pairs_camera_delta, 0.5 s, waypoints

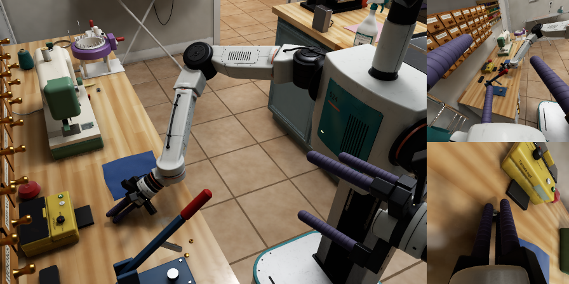R -318 235 1140, -77 64 8, -49 -51 -71, 17. L 163 54 537, -69 -40 60, 72 -42 55, 116. Camera 925, 0 -77 -64

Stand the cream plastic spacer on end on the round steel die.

R: position x=+36 y=-16 z=-42 rotation rx=+0.1 ry=+0.0 rz=+0.0 grip=-10 | L: position x=+0 y=+0 z=+0 rotation rx=-0.1 ry=+0.0 rz=+0.0
